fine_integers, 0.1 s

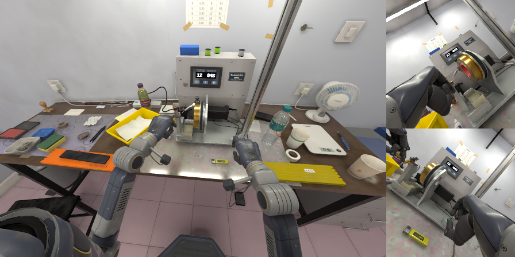R 459 -127 865, 63 11 -77, 76 13 64, 4, tips 17 33 107, 18 61 108, 6 43 74, -10 40 66, -22 39 60. L 530 132 908, 72 -26 -64, -61 22 -77, 0, tips 21 -44 80, 17 -48 124, 6 -44 74, -10 -41 66, -22 -39 60. Base. Head 6 43. Camera 114 8 1290, 73 7 -68, 10 -100 0
45890,-12741,86466,16771,19961,7162,381,1723,3316,10663,1798,6081,10781,619,4313,7383,-964,4027,6559,-2161,3927,5987,53015,13201,90829,-14257,20230,-9406,0,2132,-4404,8023,1721,-4765,12446,648,-4401,7436,-1023,-4069,6643,-2237,-3876,5973,0,0,0,970,7486

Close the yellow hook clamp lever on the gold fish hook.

45931,-12685,86444,16773,19962,7163,381,1721,3265,10661,1790,6044,10762,613,4332,7413,-965,4027,6562,-2145,3928,5999,54681,13287,90748,-14258,20228,-9407,0,2186,-4411,8062,1707,-4773,12429,626,-4365,7503,-1020,-4062,6679,-2246,-3850,5987,0,2,1,963,7486
